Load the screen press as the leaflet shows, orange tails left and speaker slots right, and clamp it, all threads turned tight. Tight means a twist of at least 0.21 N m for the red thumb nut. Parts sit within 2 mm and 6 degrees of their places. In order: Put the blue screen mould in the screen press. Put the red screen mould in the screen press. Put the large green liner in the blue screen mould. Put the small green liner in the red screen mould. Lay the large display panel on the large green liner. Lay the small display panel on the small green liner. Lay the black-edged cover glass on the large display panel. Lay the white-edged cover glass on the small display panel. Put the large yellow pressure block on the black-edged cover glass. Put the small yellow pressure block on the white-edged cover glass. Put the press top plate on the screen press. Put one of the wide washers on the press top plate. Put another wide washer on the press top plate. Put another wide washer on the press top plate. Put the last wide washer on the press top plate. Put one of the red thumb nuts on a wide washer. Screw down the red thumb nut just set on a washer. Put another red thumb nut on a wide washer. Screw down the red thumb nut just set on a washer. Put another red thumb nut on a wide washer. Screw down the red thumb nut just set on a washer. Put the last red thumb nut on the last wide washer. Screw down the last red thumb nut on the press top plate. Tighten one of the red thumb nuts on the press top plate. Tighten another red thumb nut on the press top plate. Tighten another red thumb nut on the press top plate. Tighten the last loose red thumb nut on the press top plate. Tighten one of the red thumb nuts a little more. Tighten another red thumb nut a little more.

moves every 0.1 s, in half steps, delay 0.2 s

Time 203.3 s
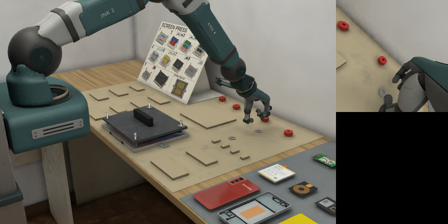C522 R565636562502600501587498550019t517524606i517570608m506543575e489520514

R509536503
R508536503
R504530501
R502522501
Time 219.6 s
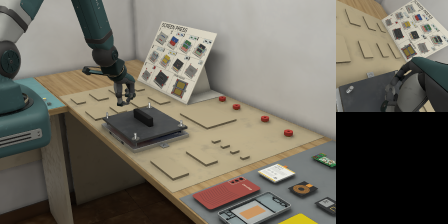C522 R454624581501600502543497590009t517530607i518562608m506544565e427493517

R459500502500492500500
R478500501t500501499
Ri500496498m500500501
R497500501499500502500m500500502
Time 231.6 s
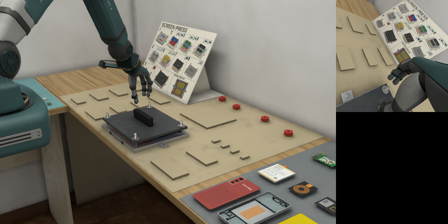C522 R470622598503600505548494588049t515517625i524581626m506580625e432500521

R596502546505510498500t500503500i500495500m500496500
R595502548506508496500t500503500i500497500m500497500
R596502546506508496500t501505500i499497500m500496500
R592502545503508497500t500501500i500499500m500499500
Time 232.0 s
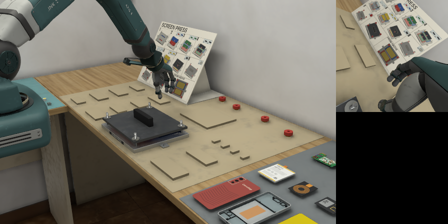C522 R491623608505600508555491583040t515520624i524575625m506575625e441510525

R583502541503506497500t500505499i500496499m500497499
R568502534503506497500t500501500i500499500m500499500
R549500523503504497500t500499500i500499500
R530500516503502497500
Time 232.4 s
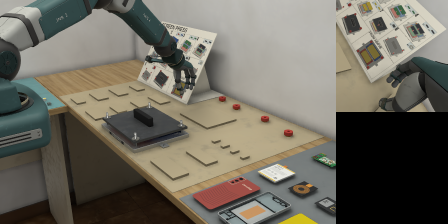C522 R510623618507599509559488580034t515524624i524572625m506572625e448524528

R514500507
hold
hold
hold
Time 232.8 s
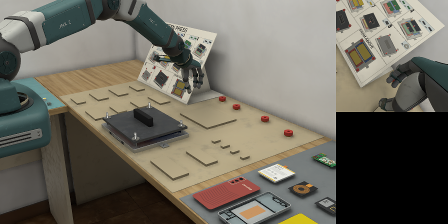C522 R516623621508599511560487579036t515522624i524572625m506572625e451532529

B501500500
B509500500
B523500500
B538500500
B549500500
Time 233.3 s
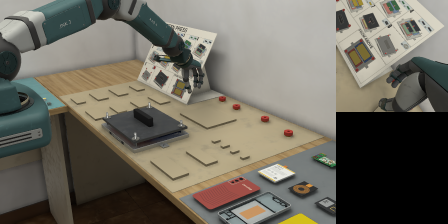C522 R517623621509599511560486579036t515522624i524572625m506572625e452532529

B553500500
B549500500
B540500500
B527500500
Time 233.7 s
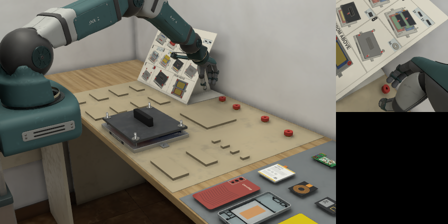C522 R534623632508599511560486579036t515522624i524572625m506572625e469532540

hold
hold
hold
hold
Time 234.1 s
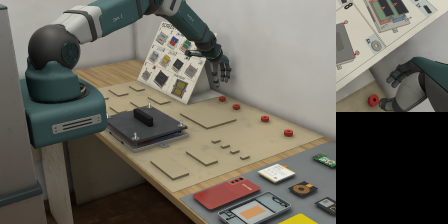C522 R545624638508599511560487579036t515522624i524572625m506572625e479532546

hold
hold
hold
hold
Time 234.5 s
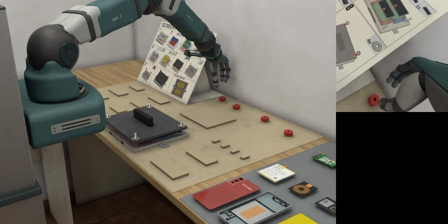C522 R544624638508599511560486579036t515522624i524572625m506572625e479532546

R502504501
R504516501
R505532504
R509548505
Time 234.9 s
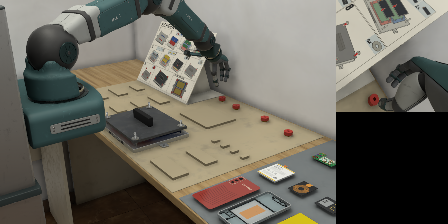C522 R544624638508599511560486579036t515522624i524572625m506572625e479532546

R511556506
R509552505
R504542501
R502532501
